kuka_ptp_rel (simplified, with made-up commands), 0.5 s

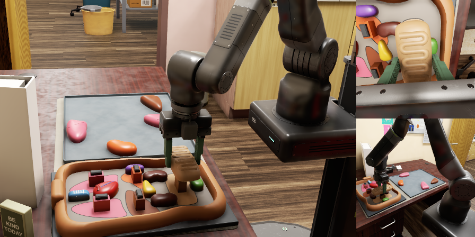R joints -35 43 95 -1 41 125, 475 208 852, 0 -1 -100, -100 0 0, 60. Torso joints 451. Camera 750 1120 1401, -25 -87 -42, -97 25 5

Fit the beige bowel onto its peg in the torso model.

PTP_REL {A1 0.16, A2 0.45, A3 0.16, A4 -0.01, A5 -0.61, A6 -0.15}
GRIP(49.8)
